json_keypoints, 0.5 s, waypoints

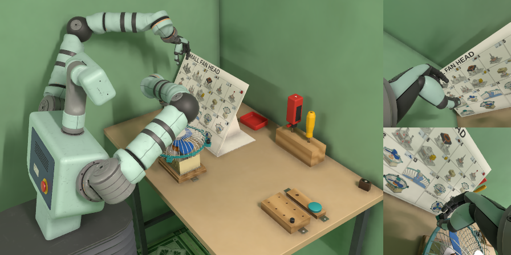R 542 90 128, 4 -3 -100, 94 -34 5, 19, tips 13 24 104, 20 56 106, 6 56 106. L 628 221 311, 0 0 -100, -94 -34 0, 28, tips 13 -11 104, 12 -68 105, 5 -37 62. Base. Camera -167 -1153 1006, 43 73 -54, 84 -54 -5
{"right": {"points": [537.2, 93.2, 247.9, 523.7, 96.3, 127.2, 560.3, 82.8, 129.0], "thumb": [12.9, 24.0, 104.4], "index": [20.2, 55.8, 105.5], "middle": [5.6, 55.6, 105.7]}, "left": {"points": [628.0, 221.4, 431.4, 605.2, 213.1, 311.4, 650.7, 229.6, 311.4], "thumb": [12.9, -11.3, 104.3], "index": [12.2, -67.8, 105.4], "middle": [5.3, -36.8, 62.0]}, "base": [0.0, 0.0, 0.000]}

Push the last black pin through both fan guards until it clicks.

{"right": {"points": [537.5, 89.1, 282.1, 521.2, 93.5, 161.2, 562.8, 78.7, 163.1], "thumb": [12.9, 20.9, 104.4], "index": [20.3, 57.6, 105.4], "middle": [5.3, 58.2, 105.4]}, "left": {"points": [628.3, 220.9, 431.3, 604.7, 213.0, 311.4, 651.0, 229.7, 311.2], "thumb": [12.2, -11.3, 104.2], "index": [12.2, -68.2, 105.4], "middle": [5.3, -36.8, 62.1]}, "base": [0.0, -0.3, 0.000]}
